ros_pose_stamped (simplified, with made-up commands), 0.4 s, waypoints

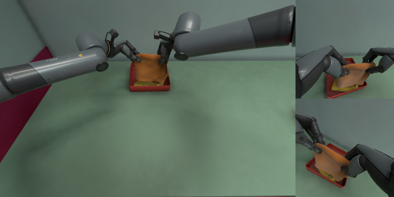R 675 -58 174, -2 23 -97, 100 5 -1, 1, tips 17 40 122, 24 57 124, 6 58 124, -13 52 121. L 682 43 191, 3 -75 -66, -100 -4 -1, 0, tips 17 -34 125, 24 -51 125, 6 -50 126, -13 -48 121. Base. Head 0 49. Camera 129 0 537, 66 0 -75, 0 -100 0
right_pose: {position: {x: 0.6747, y: -0.0583, z: 0.1741}, orientation: {x: -0.686, y: -0.718, z: -0.077, w: 0.089}}
right_gripper: {position: 0.0009}
right_thumb: {thumb_x: 0.0171, thumb_y: 0.0400, thumb_z: 0.1218}
right_index: {index_x: 0.0244, index_y: 0.0567, index_z: 0.1238}
right_middle: {middle_x: 0.0056, middle_y: 0.0580, middle_z: 0.1243}
right_ring: {ring_x: -0.0131, ring_y: 0.0525, ring_z: 0.1209}
left_pose: {position: {x: 0.6816, y: 0.0433, z: 0.1912}, orientation: {x: 0.654, y: -0.633, z: 0.300, w: 0.285}}
left_gripper: {position: 0.0000}
left_thumb: {thumb_x: 0.0165, thumb_y: -0.0340, thumb_z: 0.1245}
left_index: {index_x: 0.0238, index_y: -0.0505, index_z: 0.1249}
left_middle: {middle_x: 0.0056, middle_y: -0.0504, middle_z: 0.1260}
left_ring: {ring_x: -0.0126, ring_y: -0.0478, ring_z: 0.1211}
base: {forward: 0.0000, left: 0.0000, turn_left: 0.000}
head: {pan: -0.001, tilt: 0.849}

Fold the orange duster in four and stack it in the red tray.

right_pose: {position: {x: 0.6534, y: -0.0591, z: 0.1673}, orientation: {x: -0.686, y: -0.718, z: -0.078, w: 0.089}}
right_gripper: {position: 0.0000}
right_thumb: {thumb_x: 0.0182, thumb_y: 0.0507, thumb_z: 0.1176}
right_index: {index_x: 0.0234, index_y: 0.0487, index_z: 0.1208}
right_middle: {middle_x: 0.0056, middle_y: 0.0533, middle_z: 0.1223}
right_ring: {ring_x: -0.0132, ring_y: 0.0522, ring_z: 0.1208}
left_pose: {position: {x: 0.6595, y: 0.0431, z: 0.1837}, orientation: {x: 0.653, y: -0.634, z: 0.299, w: 0.285}}
left_thumb: {thumb_x: 0.0186, thumb_y: -0.0571, thumb_z: 0.1166}
left_index: {index_x: 0.0227, index_y: -0.0372, index_z: 0.1198}
left_middle: {middle_x: 0.0056, middle_y: -0.0429, middle_z: 0.1222}
left_ring: {ring_x: -0.0131, ring_y: -0.0482, ring_z: 0.1211}
base: {forward: 0.0002, left: 0.0000, turn_left: 0.000}
